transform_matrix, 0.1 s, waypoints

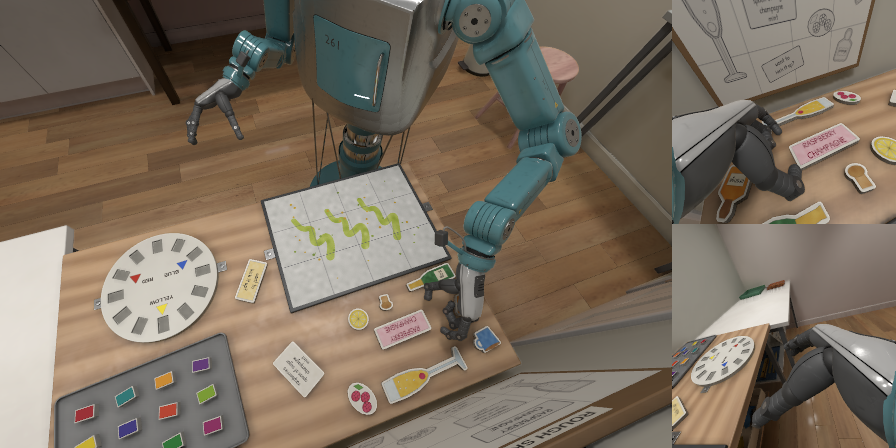R 441 -192 118, 65 51 -56, 58 -81 -7, 96, tips 15 -12 123, 21 106 124, 4 106 125. L 516 449 37, 38 -32 -87, -62 -78 1, 36, tips 16 -12 112, 15 -82 113, 6 -44 74. Base. Camera 734 329 676, -40 -23 -89, -53 84 2
right matrix: 0.490 0.581 0.650 0.441 0.280 -0.811 0.513 -0.192 0.825 -0.070 -0.560 0.118; gripper: 0.096; thumb: 0.015 -0.012 0.123; index: 0.021 0.106 0.124; middle: 0.004 0.106 0.125
left matrix: 0.680 -0.624 0.384 0.516 -0.536 -0.781 -0.320 0.449 0.500 0.012 -0.866 0.037; gripper: 0.036; thumb: 0.016 -0.012 0.112; index: 0.015 -0.082 0.113; middle: 0.006 -0.044 0.074
base: 0.000 0.000 0.000

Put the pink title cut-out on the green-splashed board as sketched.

right matrix: 0.490 0.581 0.650 0.440 0.280 -0.811 0.514 -0.191 0.826 -0.070 -0.560 0.118
left matrix: 0.672 -0.634 0.382 0.515 -0.543 -0.773 -0.328 0.448 0.503 0.013 -0.864 0.038; index: 0.016 -0.082 0.113
